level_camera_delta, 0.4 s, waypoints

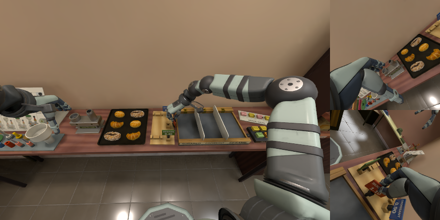R 44 489 410, -1 100 1, -98 0 -18, 0, tips 11 34 104, 19 43 106, 6 45 106, -8 34 50. L -335 302 255, -1 100 0, 23 0 -97, 81, tips 13 10 103, 18 -89 104, 3 -89 105, -11 -90 102. Base. Camera 582, 0 71 70, 100 0 0

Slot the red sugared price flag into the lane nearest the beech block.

R500471500t507531483i497484492m497482489r500501498 L500500500
